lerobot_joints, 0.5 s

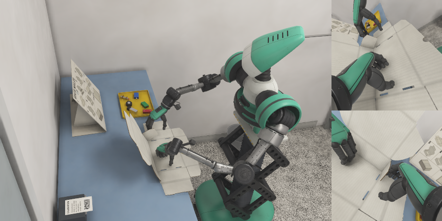R joints 26 40 -29 113 36 -71 32, 499 -159 907, -2 15 -99, 99 16 1, 60, tips 15 10 125, 21 84 125, 4 84 125, -13 85 122, -28 87 109. L joints 38 21 -37 88 63 -77 -46, 486 37 867, 0 0 -100, -17 99 0, 52, tips 15 -13 124, 21 -80 125, 4 -80 125, -13 -81 122, -27 -83 109. Torso joints 302. Base. Camera 815 1210 2150, -20 -76 -62, -97 23 3
{"right_j1.pos": 25.5, "right_j2.pos": 40.4, "right_j3.pos": -29.1, "right_j4.pos": 112.7, "right_j5.pos": 35.8, "right_j6.pos": -71.1, "right_j7.pos": 32.3, "right_grip.pos": 62, "right_thumb_x.pos": 15.2, "right_thumb_y.pos": 9.6, "right_thumb_z.pos": 124.6, "right_index_x.pos": 20.5, "right_index_y.pos": 84.4, "right_index_z.pos": 125.1, "right_middle_x.pos": 4.2, "right_middle_y.pos": 84.3, "right_middle_z.pos": 125.3, "right_ring_x.pos": -12.6, "right_ring_y.pos": 85.1, "right_ring_z.pos": 121.6, "right_little_x.pos": -27.5, "right_little_y.pos": 87.2, "right_little_z.pos": 109.1, "left_j1.pos": 38.3, "left_j2.pos": 21.5, "left_j3.pos": -37.1, "left_j4.pos": 87.6, "left_j5.pos": 63.4, "left_j6.pos": -77.3, "left_j7.pos": -45.9, "left_grip.pos": 54, "left_thumb_x.pos": 15.1, "left_thumb_y.pos": -12.7, "left_thumb_z.pos": 124.1, "left_index_x.pos": 21.4, "left_index_y.pos": -80.2, "left_index_z.pos": 125.2, "left_middle_x.pos": 4.0, "left_middle_y.pos": -79.7, "left_middle_z.pos": 125.1, "left_ring_x.pos": -12.6, "left_ring_y.pos": -80.8, "left_ring_z.pos": 121.8, "left_little_x.pos": -27.4, "left_little_y.pos": -82.8, "left_little_z.pos": 109.1, "t1.pos": 302.0, "forward.pos": 0.0, "left.pos": 0.0, "turn_left.pos": 0.0}

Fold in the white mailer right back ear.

{"right_j1.pos": 23.3, "right_j2.pos": 33.2, "right_j3.pos": -35.3, "right_j4.pos": 111.1, "right_j5.pos": 17.7, "right_j6.pos": -61.2, "right_j7.pos": 35.9, "right_grip.pos": 62, "right_thumb_x.pos": 15.3, "right_thumb_y.pos": 9.3, "right_thumb_z.pos": 124.6, "right_index_x.pos": 21.6, "right_index_y.pos": 84.4, "right_index_z.pos": 126.1, "right_middle_x.pos": 4.3, "right_middle_y.pos": 84.4, "right_middle_z.pos": 125.3, "right_ring_x.pos": -12.6, "right_ring_y.pos": 85.3, "right_ring_z.pos": 121.6, "right_little_x.pos": -27.5, "right_little_y.pos": 86.9, "right_little_z.pos": 108.9, "left_j1.pos": 37.9, "left_j2.pos": 21.4, "left_j3.pos": -37.2, "left_j4.pos": 86.6, "left_j5.pos": 63.4, "left_j6.pos": -76.8, "left_j7.pos": -46.5, "left_grip.pos": 56, "left_thumb_x.pos": 14.1, "left_thumb_y.pos": -12.6, "left_thumb_z.pos": 124.6, "left_index_x.pos": 20.4, "left_index_y.pos": -80.3, "left_index_z.pos": 126.2, "left_middle_x.pos": 3.1, "left_middle_y.pos": -82.3, "left_middle_z.pos": 126.0, "left_ring_x.pos": -12.7, "left_ring_y.pos": -81.3, "left_ring_z.pos": 121.8, "left_little_x.pos": -27.3, "left_little_y.pos": -82.3, "left_little_z.pos": 109.6, "t1.pos": 301.6, "forward.pos": 0.0, "left.pos": 0.0, "turn_left.pos": 0.0}
